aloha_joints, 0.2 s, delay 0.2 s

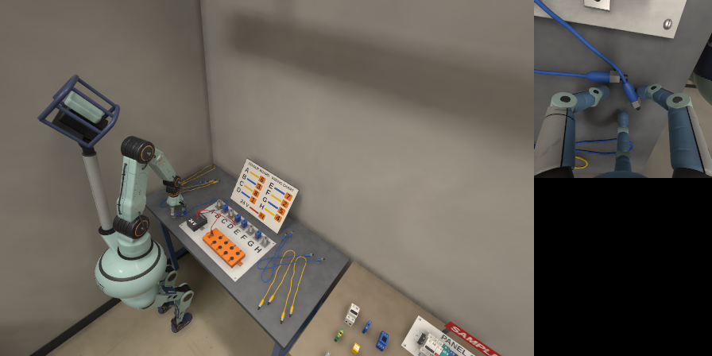R joints -21 9 142 -6 25 -131, 243 102 10, -6 -1 -100, -92 38 5, 45, tips 0 -31 146, 26 16 146, -26 15 147. Torso joints 262. Base. Camera -207 -948 1191, 60 48 -64, 67 -74 7
[-0.364, 0.149, 2.475, -0.107, 0.439, -2.293, 0.32, 0.000, -0.031, 0.146, 0.026, 0.016, 0.146, -0.026, 0.015, 0.147, 0.262, 0.000, 0.000, 0.000]

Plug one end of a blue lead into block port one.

[-0.365, 0.138, 2.474, -0.104, 0.452, -2.295, 0.31, 0.000, -0.030, 0.146, 0.026, 0.015, 0.146, -0.026, 0.016, 0.146, 0.262, 0.000, 0.000, 0.000]
